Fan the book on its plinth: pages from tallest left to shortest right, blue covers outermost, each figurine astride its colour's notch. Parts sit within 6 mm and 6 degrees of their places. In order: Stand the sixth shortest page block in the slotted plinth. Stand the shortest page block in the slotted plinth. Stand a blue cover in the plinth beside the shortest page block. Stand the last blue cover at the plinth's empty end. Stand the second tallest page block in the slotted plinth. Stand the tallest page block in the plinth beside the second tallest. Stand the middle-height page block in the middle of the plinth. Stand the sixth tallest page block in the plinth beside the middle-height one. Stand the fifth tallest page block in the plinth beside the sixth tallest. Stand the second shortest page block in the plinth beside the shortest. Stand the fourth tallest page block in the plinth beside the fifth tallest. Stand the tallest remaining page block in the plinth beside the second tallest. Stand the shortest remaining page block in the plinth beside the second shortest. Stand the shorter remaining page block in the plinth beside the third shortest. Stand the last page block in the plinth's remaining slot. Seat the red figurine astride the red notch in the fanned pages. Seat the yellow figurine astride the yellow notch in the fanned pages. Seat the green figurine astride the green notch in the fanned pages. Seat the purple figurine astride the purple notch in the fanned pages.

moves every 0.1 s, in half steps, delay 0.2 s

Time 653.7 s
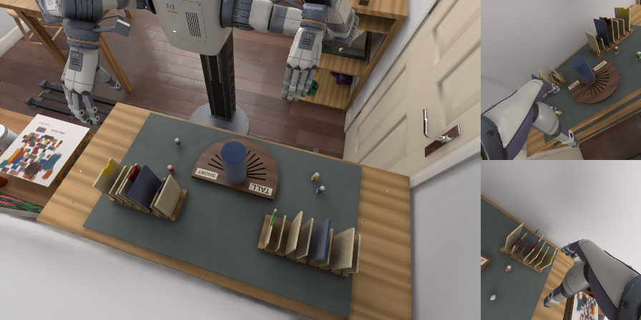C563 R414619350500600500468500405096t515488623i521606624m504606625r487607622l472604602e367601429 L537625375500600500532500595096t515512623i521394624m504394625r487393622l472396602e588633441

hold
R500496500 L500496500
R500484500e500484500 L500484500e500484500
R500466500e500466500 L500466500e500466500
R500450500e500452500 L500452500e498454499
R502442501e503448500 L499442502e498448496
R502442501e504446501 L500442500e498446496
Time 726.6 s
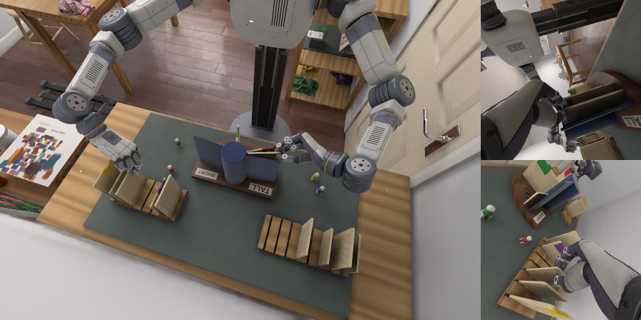C563 R415665326494593463596495473016t515532624i524562625m506562625r490540566l479539559e406620427 L530656333410543502500505400000t515462625i524448626m507447625r490457556l478458551e615639373

Lt501495499i499503499m500502499
Ri500495500m500496500 Lt500501500i500499500m500499500
Rt500503500i500495500m500495500 Lt500503500i500497500m500497500
Ri500495500 Lt500505500i500494501m500495500
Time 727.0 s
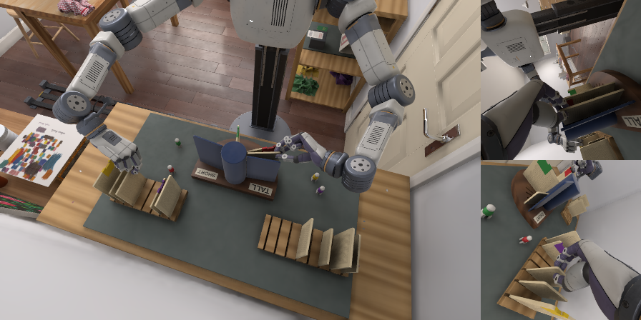C563 R415665326494593463596495473010t515534624i524559625m506560625r490540566l479539559e406620427 L530656333410543502500505400001t515462625i524447626m506447625r490457556l478458551e615639373

Rt500503501i500495500m500495500 Lt500506500i500491500m500493500r500502504l500502504
Rt500503501m500495500 Lt500503499i500494499m500495500r500501504l500501503
Rt500502499i499498499m500499499 Lt500500499m500498500r500502507l501502506
Rt501509496i498495498m500497498r500500498l500500499 Li499500500
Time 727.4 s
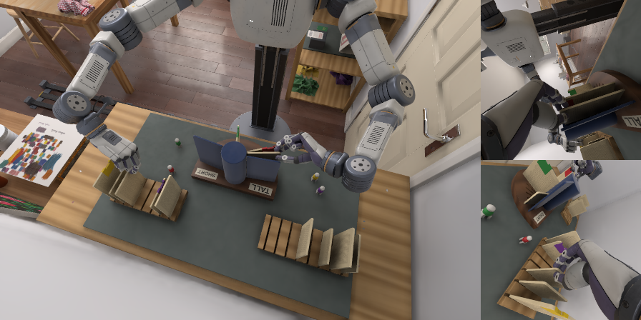C563 R415665326494593463596495473003t515536624i524554626m506555625r490540566l479539559e406620427 L530656333410543502500505400011t515467625i524441626m507441625r490458556l478458551e615639373

Rt502516493i498493496m499495496r500500497l501500497 Lt500499500r500500504l500500503
Rt502517493i498491496m499493496 L502500501i500501500r500500502l500500502
R500492500r500500497 L510496501r500500502l500500502
R500482500r500500497l501500498 L518490500l501501502
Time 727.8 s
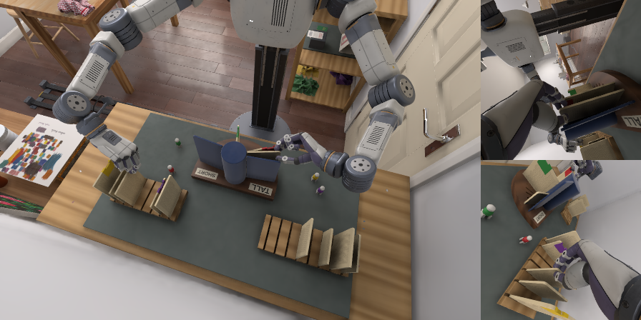C563 R415665326494593463596495473001t515538624i524553625m506553625r490540564l479539558e406620427 L530656333410543502500505400013t515468624i523439626m507439625r490459563l478460557e615639373

R500468500l500500498 L533484499r500500502e523486504
R503460503r500500497l500500498 L541480498500498500500t500501500i500498500m500498500
R512450513l500500498 L539482491504490495500
R525442529500496500500 L528488482509480489500
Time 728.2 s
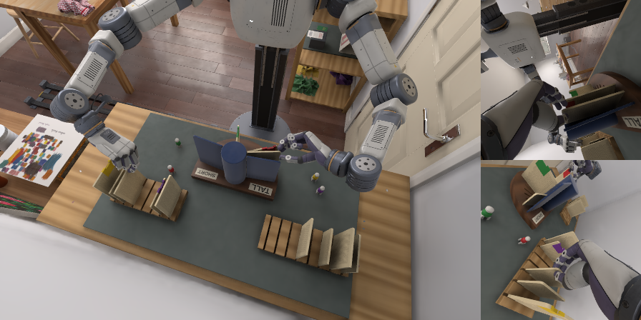C563 R415662326494593463596495473000t515538623i524553625m506553624r490540561l479539555e406619427 L533654333410543502500505400012t515467624i524440625m507439625r490459565l479461559e618638374

R538434551498494499500m500493497r500501497l500501498 L520494473511472483500t500501500
R552436568497492500500e462480560 L517494465513468482500
R565448578497490500500e463480568 L515496460513466482500
R572464585500488500500r499501499l500501499e468482565 L513496456513466482500
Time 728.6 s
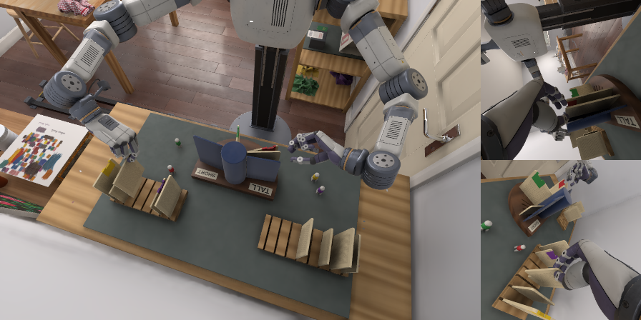C563 R420651331495592462597495475000t515538623i524553625m506553624r490540559l479539553e402616432 L540652329413549494512509401015t515468624i524438625m507437625r490459566l479461559e623635376

R575478587500488500500 L513498454514466480500
R575486587500488500500 L512498452514466480500
R578494587498488499500i498492497r500502499l500501499 L510498451513466482500
R580498589500488497500 L510498451511466481500
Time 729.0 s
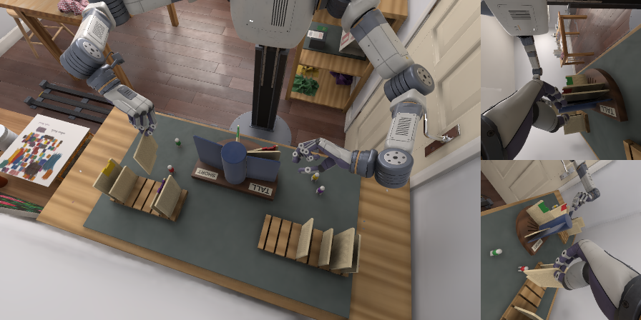C563 R433642348496592461598496482000t515538623i524553625m507554625r490541557l478541552e395612446 L543651320423561479537515408016t515469624i524438625m507437625r490459566l479461559e625632375

R581500587500488497500 L509500452511468481500
R582502583500488500500e492492538 L510500451513468482500e492474488
R587504579500488500500 L509500450513466482500
R588504575498488499500 L509500450513466482500
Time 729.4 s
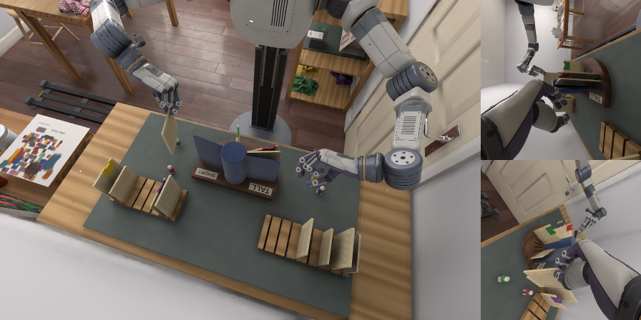C563 R449641366500592460599496490000t515538623i524553625m507554625r490543556l478542551e392612457 L546652310438572469559516421016t515469624i524438625m507437625r490459566l479461559e624628374

R593506573500486497500 L509502450514466480500
R595506567498486499500 L509502450514466480500
R600508559500488500500 L506504453511466481500
R605510552500490500500e511502449 L505506454511468481500
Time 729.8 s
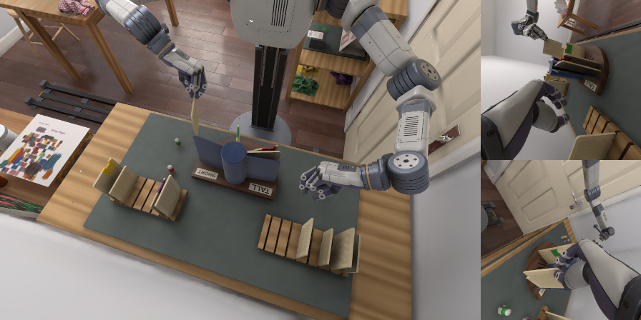C563 R467642382503591459600496498000t515538623i524553625m507554625r490543556l478542551e391612461 L549652299456583465577515438016t515469624i524438625m507437625r490459566l479461559e621623371

R608510542498492499500e520500430 L502508460511472483500
R612512529e531504408 L502510467509474487500
R609520501498504499500e547512385 L501510477506480490500
R604526473498516499500 L502506486504488493500
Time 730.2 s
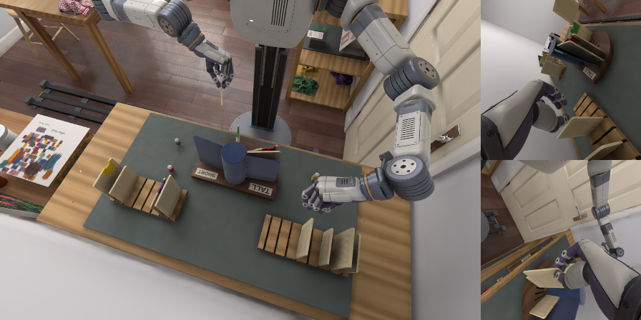C563 R488644393506591459600496505000t515538623i524553625m507554625r490543556l478542551e393612451 L551654290475590465590508458016t515469624i524438625m507437625r490459566l479461559e615619367

R583534445498528499500 L501504493501494496500
R559538427498536499500
R529536420497536500500 L500500500
R502532423497532500500 L499500502500500500500
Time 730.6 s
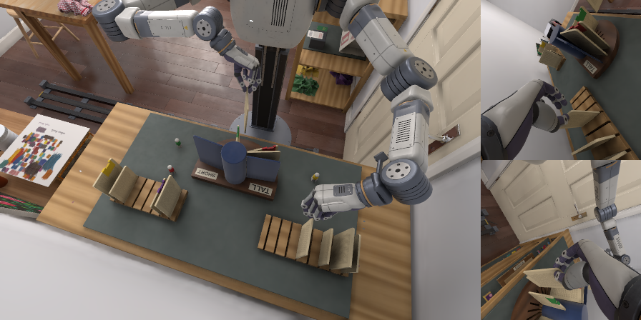C563 R508649389502591458600496497000t515538623i524553625m507554625r490543556l478542551e404616428 L551655287484593466595504468016t515469624i524438625m507437625r490459566l479461559e612618366

R485526440497524500500
R484520460497516500500
R488510480
hold
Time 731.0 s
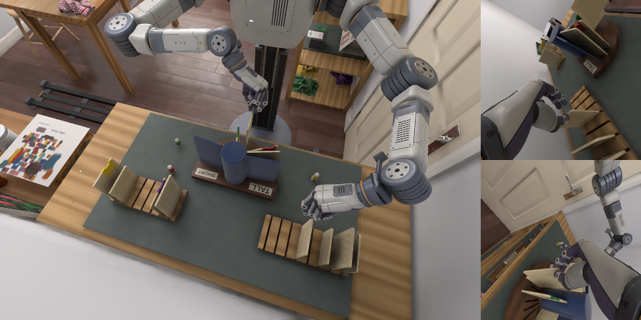C563 R511656374493590457597496475000t515538623i524553625m507554625r490543556l478542551e412621420 L551655287484593466595504468016t515469624i524438625m507437625r490459566l479461559e612618366

Rm499492495
hold
hold
R493504489496502499500
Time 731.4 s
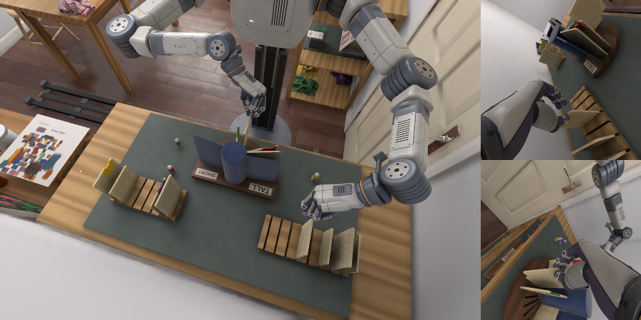C563 R510657372492590457596496472000t515538623i524553625m507554625r490543556l478542551e412622420 L551655287484593466595504468016t515469624i524438625m507437625r490459566l479461559e612618366

R488508480491502495500
R485510474490502494500
R485508474488504495500
R488508480
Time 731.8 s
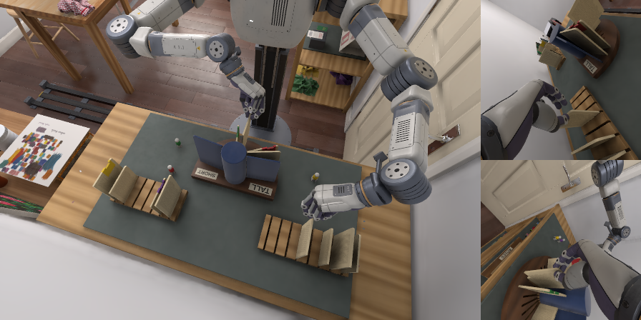C563 R509658370492589454596494472000t515538623i524553625m507554624r490543556l478542551e411623422 L551655287484593466595504468016t515469624i524438625m507437625r490459566l479461559e613618366

R495510488496502499500
R497516495
R500520500498500499500
R500516506
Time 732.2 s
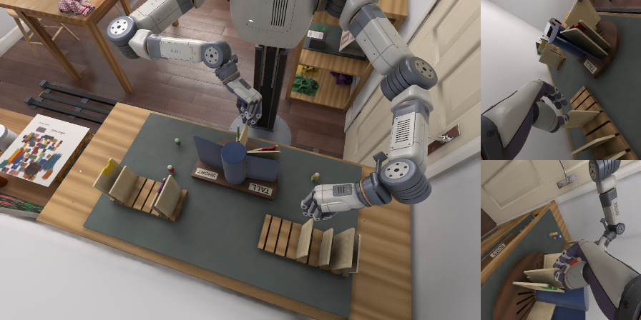C563 R507659366494586450595490470000t515538623i524553625m507554624r490543556l478542551e410626424 L551655287484593466595504468016t515469624i524438625m507437625r490459566l479461559e612618366

R500506506504500498500
R495498490514500496500
R491496474522500493500
R494496476518500494500 L501500498
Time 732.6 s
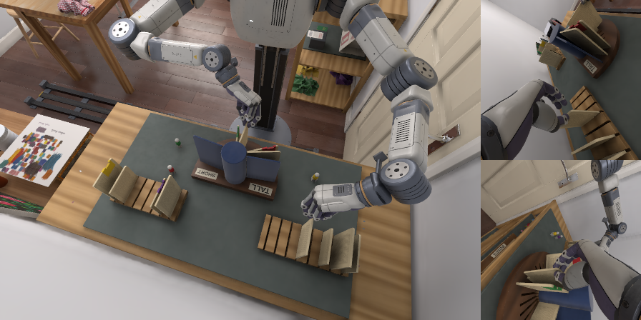C563 R507662366494586450595489470000t515538623i524553625m507554624r490543556l478542551e409628425 L551655287484593466595504468016t515469624i524438625m507437625r490459566l479461559e612618366

R499496489
Re501492496
hold
R499500502
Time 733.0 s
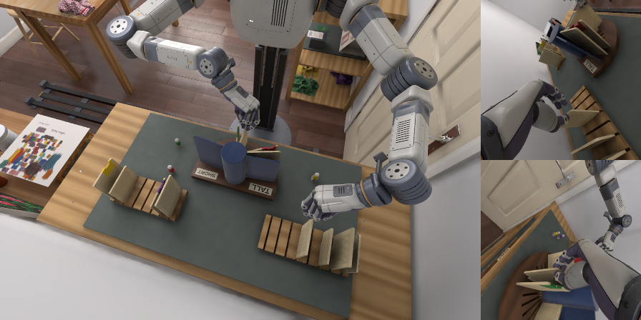C563 R506662363497592460595489469000t515538623i524553625m507554624r490543556l478542551e410625423 L551656287484593466595504468016t515469624i524438625m507437625r490459566l479461559e612618366

hold
hold
R502508501497500500500 L495520493502500501500
R500512503496500502500 L493540486
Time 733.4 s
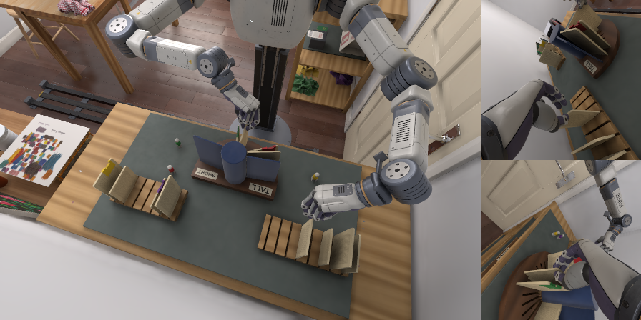C563 R505662363497592460594489469000t515538623i524553625m507554624r490543556l478542551e410624423 L551655287484593466595504468016t515469624i524438625m507437625r490459566l479461559e612618366

R499514502 L492546485
R498512499 L492532488
L495516493
hold
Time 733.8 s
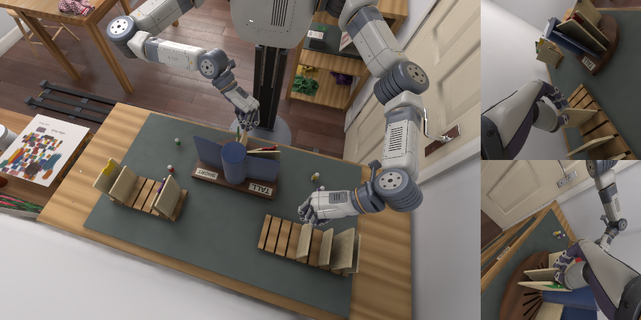C563 R505664363497591458595489469000t515538623i524553625m507554624r490543556l478542551e410625424 L550662284484593466595505468016t515469624i524438625m507437625r490459566l479461559e609620365

hold
Rt502512496i498494498m499494497 Lt500496500i500505500m500504500
Rt501504499i499498499m500498499
Rt500499500i500501500m500501500 Lt500496500i500505500m500504500
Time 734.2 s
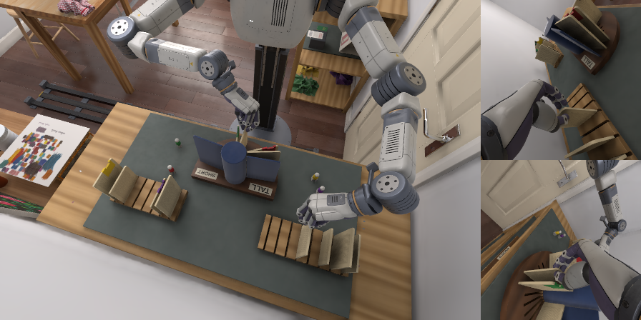C563 R505665363496591458595490469000t515538623i524553625m507554624r490543556l478542551e410626424 L549663284484593466595505468016t515469624i524438625m507437625r490459566l479461559e607621365

Rt500497500i500503500m500503500 Lt500496500i500505500m500505500
Rt500496500i500504500m500504500 Lt500496500i500505500
Lt500496500i500505500m500505500
Rt500499500i500505500m500503500r500499502l500499501 Lt500499500i499502500m500505500
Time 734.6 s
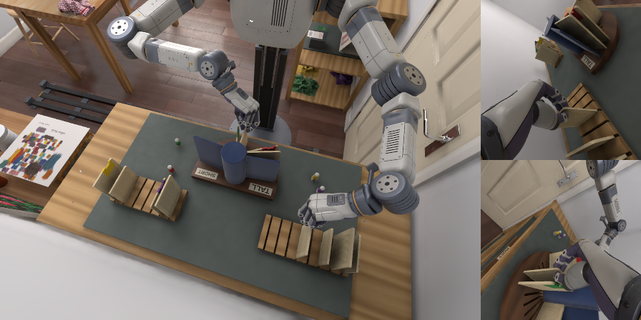C563 R505665363496591458595489469005t515536624i524555625m507556625r490543556l478542551e410626424 L549663284484593466595505468005t515464624i524444626m507443625r490459566l479461559e607621365

Rm500502500r500496504l501497503 Lm500501500
Rt500500501m500502500r500499505l500499504 Lt501491497i499504498m499502498r500500499l500500499
Rr500499503l501499503 Lt502484494i498507497m499504497r500500497l500500497
Rr500501505l501500506 L501500498t502481493i498509496m499507496l501500497
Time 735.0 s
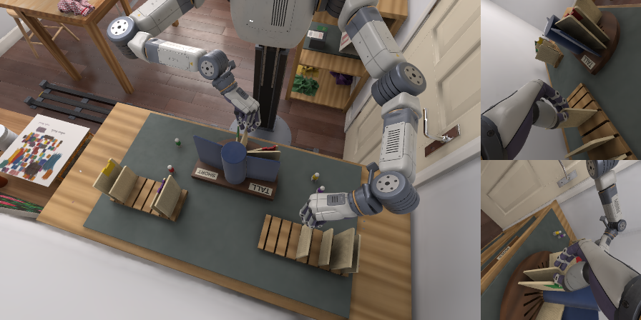C563 R505664363496591458595489469011t515534624i524560625m507559625r490541558l478540553e410626424 L549663284484593466595505468002t515464625i524446626m507446626r490459566l479461559e607621365

R502492504t500499500m500501501 L500492500r500500497
R501482508 L500482500r500500497l501499497
R500466516r500500502 L500470500
R496456520t500498500i500502500m500501500 L500460503r500500497
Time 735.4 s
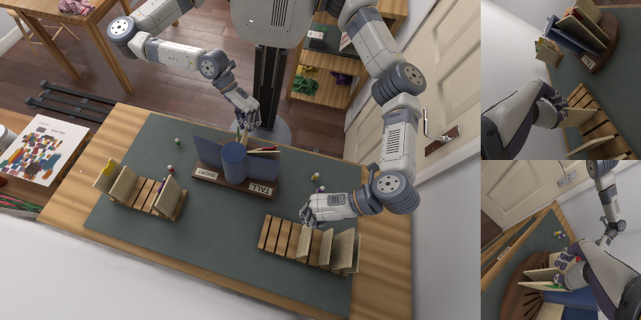C563 R506664363497591458595489469012t515533625i524560625m507561625r490541564l479539559e410626424 L549663284484593466595505468000t515461624i524446625m506446625r490459563l479461556e607621365

R473452514r500499501 L500450513r500499497l500500498e520474501
R441454502502498501500r500499501 L501442530499502502500
R411464490 L502438554499504502500m500508496r500499497l500500498
R396470483503500503500 L501440577499504502500
